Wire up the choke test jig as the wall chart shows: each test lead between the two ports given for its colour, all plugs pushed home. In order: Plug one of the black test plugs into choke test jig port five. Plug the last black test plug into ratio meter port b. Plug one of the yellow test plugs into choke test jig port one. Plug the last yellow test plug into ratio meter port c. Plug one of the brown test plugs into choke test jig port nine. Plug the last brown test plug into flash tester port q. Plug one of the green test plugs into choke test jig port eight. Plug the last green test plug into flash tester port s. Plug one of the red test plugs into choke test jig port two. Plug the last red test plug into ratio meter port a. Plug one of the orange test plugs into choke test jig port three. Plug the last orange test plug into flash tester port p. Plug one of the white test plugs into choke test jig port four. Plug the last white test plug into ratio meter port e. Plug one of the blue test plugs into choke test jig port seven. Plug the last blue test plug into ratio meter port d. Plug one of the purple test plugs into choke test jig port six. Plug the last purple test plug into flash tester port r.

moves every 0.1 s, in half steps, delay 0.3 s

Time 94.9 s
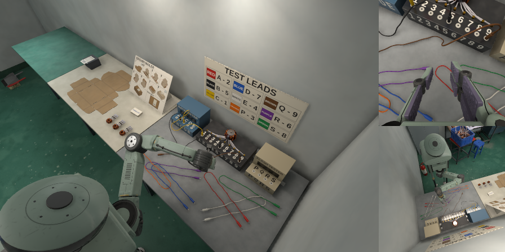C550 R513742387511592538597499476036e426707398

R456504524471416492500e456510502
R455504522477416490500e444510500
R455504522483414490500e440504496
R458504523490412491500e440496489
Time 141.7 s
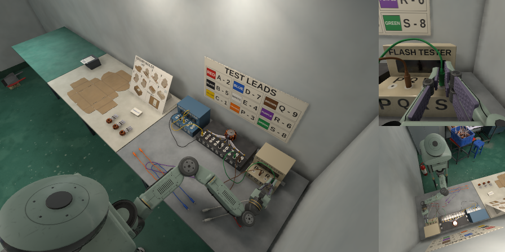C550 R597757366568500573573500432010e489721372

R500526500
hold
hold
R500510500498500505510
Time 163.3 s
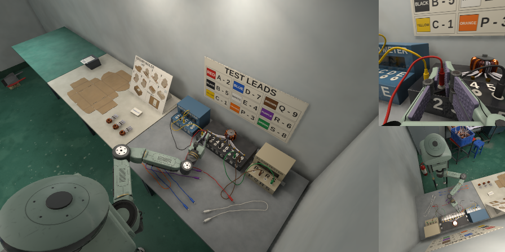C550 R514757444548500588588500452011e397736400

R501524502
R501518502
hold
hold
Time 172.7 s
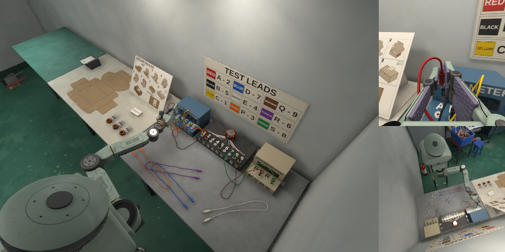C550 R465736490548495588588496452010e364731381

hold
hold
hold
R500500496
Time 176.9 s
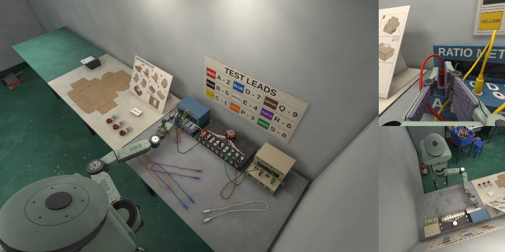C550 R464757491549499587587500451010e365745382

R502508499496500501510
R502500499496500501512
hold
R502496499
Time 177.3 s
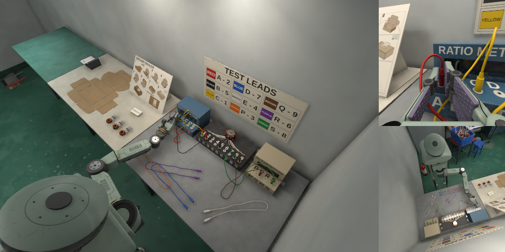C550 R464758491548499587587500452010e365745382

R502498499
R499498496
R489494477
R473488455500498500500
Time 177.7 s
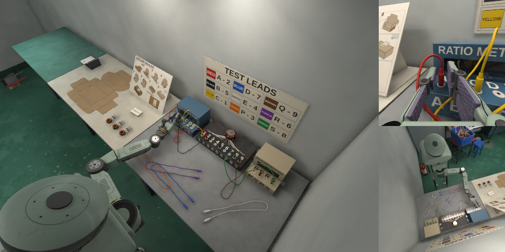C550 R464758491548501587587500452022e364743382

R462480437493486503500
R461476434480470508500
R466482447466454511500
R473490465456442513500e563360523
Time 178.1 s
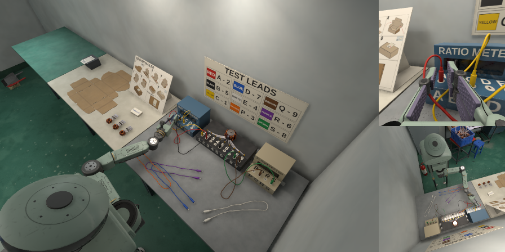C550 R461756484547502588588500453022e361741379

R480494476448438510500e576422539
R482494475444436505514e575470548
R483496474443434497500e583484551
R485494474442434490500e587480547
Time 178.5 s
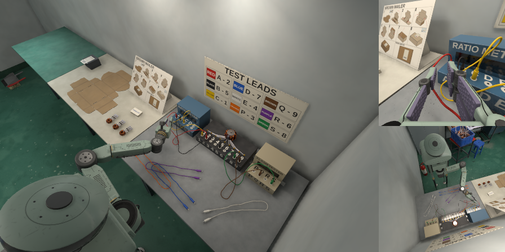C550 R454753474514528595599499486022e364714378

R490492474447434484500e584484540
R490490474449434479500e579494536
R490490476453432473500e568506531
R491488478457430467500e558510527
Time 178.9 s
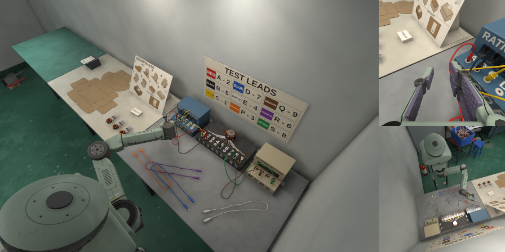C550 R450752470479560577596499527034e380709388

R494488479465430465500e543506517
R495486481470432462500e528492506
R493482483478430461500e512496502
R494480485485426461500e498504501
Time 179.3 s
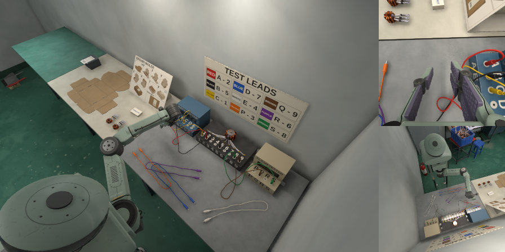C550 R448749465465586537572499570036e394709394

R494482490490426463500e481510497
R489482489495426465500e465512492
R484486487501422474500e456506487
R481492484501418487500e459500484
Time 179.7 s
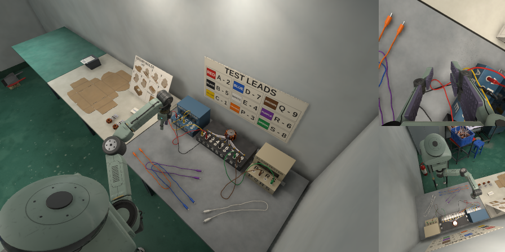C550 R447745460484599504520499598036e397709395

R479496485500418496500e468496485
R476500482499418498500e467494483
R473502481500416500500e467494481
R473502481500416500500e469492482
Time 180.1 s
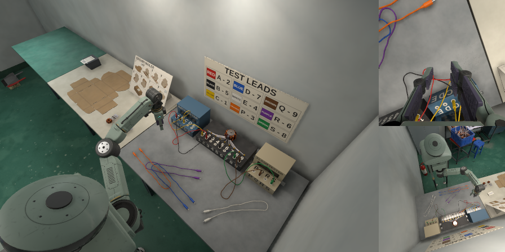C550 R444743458499600500469500595036e389710392

R473506481500416500500e469492480
R470508479500416500500e465492477
R468508478500418500500e464492475
R465510477499418498500e464492473
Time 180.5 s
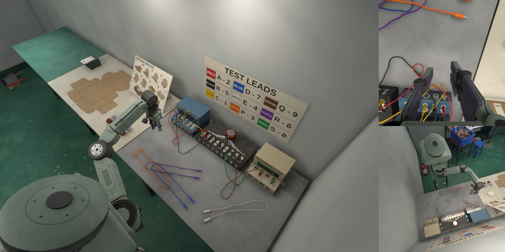C550 R438743453500600500415500552036e382709389

R462512474499416498500e463492472
R459512471498414501500e461490466
R453512467498416501500e459486460
R446514461500420500500
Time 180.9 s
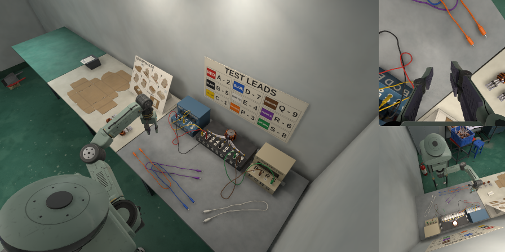C550 R431745449500600501400500493036e374707383

R429520451500440500500
R411528438499462498500e424510422
R408536435499484498500e427516417
R414544439e435524422
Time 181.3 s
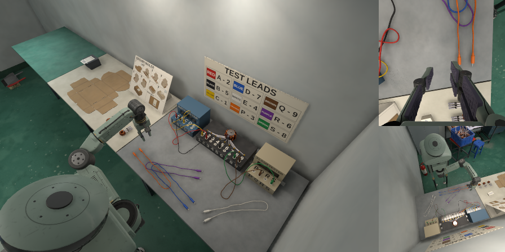C550 R420748441499600501422500438036e365705374

R447546463498500501500e460526453
R474544484e481520479
R492528497e494512496
R499510498
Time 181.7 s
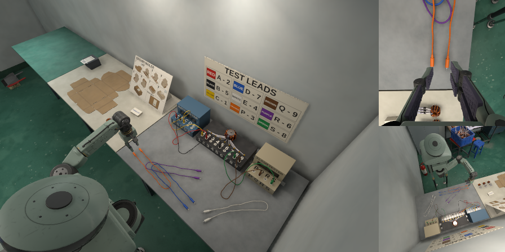C550 R401757428500600501430501429036e349708357

hold
hold
R506524493500506500486
R512548487500510500500
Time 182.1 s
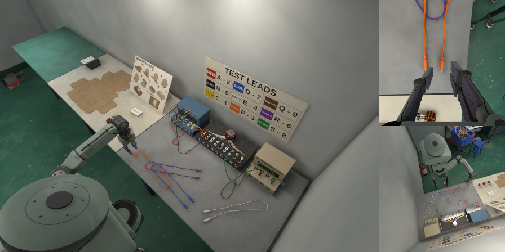C550 R400761427500600500429500429036e346711354

R510556487500508500500
R506546493
R503534497
R500520500500500500495e497504497
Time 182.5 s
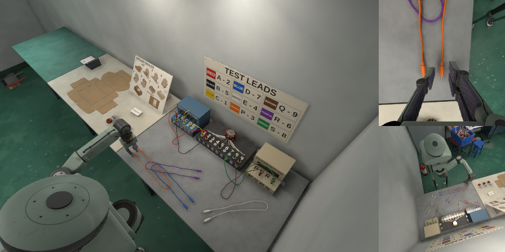C550 R401768425500600500426500433025e345714354

R500508500
R499502498500500500481
hold
R500500500
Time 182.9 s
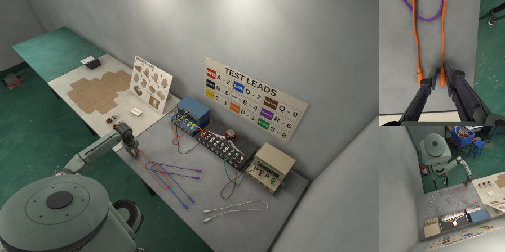C550 R402774424500600500426500433017e345717354

hold
hold
hold
hold
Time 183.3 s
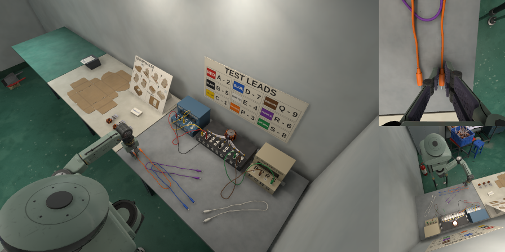C550 R402774424500600500426500433011e344717354

hold
R501472502507508495500
R503438501518518491500
R506402500534534482500e472502440
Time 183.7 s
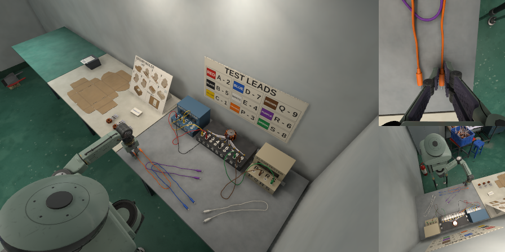C550 R402775424500600500426500433010e344717354

R514378499549550476500e462540431
R523368493558560477500e469594459
R531370490560562483500e484612491
R535378486560562489500
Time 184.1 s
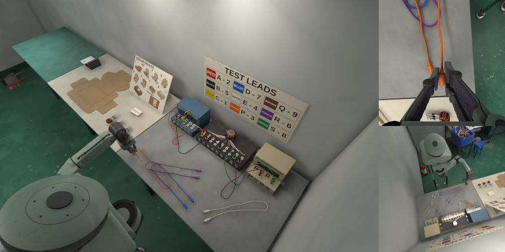C550 R403763424508599513418514445010e341717347

R545378482562564495500
R551380478563562501500e508540520
R555384476562560506500
R560384472564562509500
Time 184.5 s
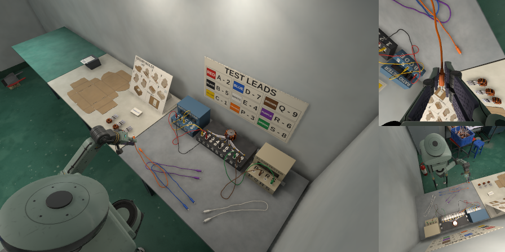C550 R410731421536580547408538505010e337735342

R561386469563560512500e520500546
R566382470566558515500e525486552
R566380470567556519500e526474556
R567378467568556520500
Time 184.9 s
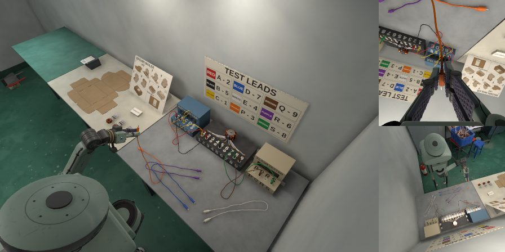C550 R421706416556558559421518558010e339741347

R568378465568552520500e542460567
R567380467566548519500e543448560
R567382467566544519500e549442558
R567380467567540517500e554438554
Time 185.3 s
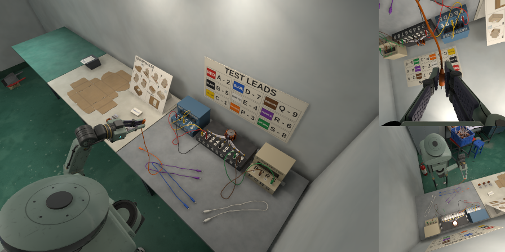C550 R435680409573539556452472583010e345735359

R567382467566536515500e561434551
R564382466565534513500e565432545
R566378465566532510500e569428539
R566378465565528507500e570428530
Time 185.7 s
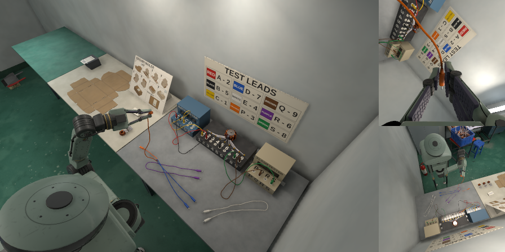C550 R449655401585526547484429568010e355722371

R566382465562522504500e572430523
R561388469558518501500e569436516
R555396472552516497500e565444511
R543420479539510495500e550460506
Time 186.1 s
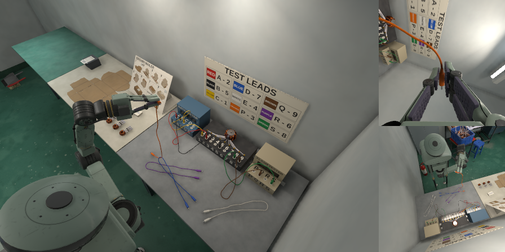C550 R461632395592515537502406534010e369706379

R529448486526506496500e531474503
R515474494514502497500
hold
hold
